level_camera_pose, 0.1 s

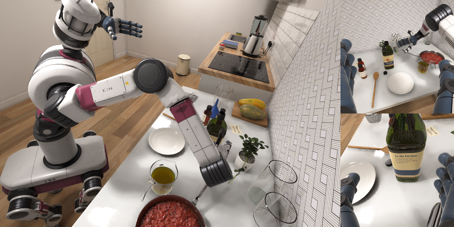R 228 493 474, 22 44 87, 96 5 -27, 119, tips 0 -69 145, 23 68 147, 0 68 147, -23 68 147. L -177 201 842, 78 11 -62, -63 10 -77, 126, tips 0 76 145, 23 -74 147, 0 -74 147, -23 -74 147. Camera 683, 7 60 79, 99 -12 0
R557623368522544587596505473119t500500500i500500500m500500500r500500500 L456550461578511438437510423126t500500500i500500500m500500500r500500500

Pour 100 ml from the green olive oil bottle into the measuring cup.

R561628373530547583594501465120
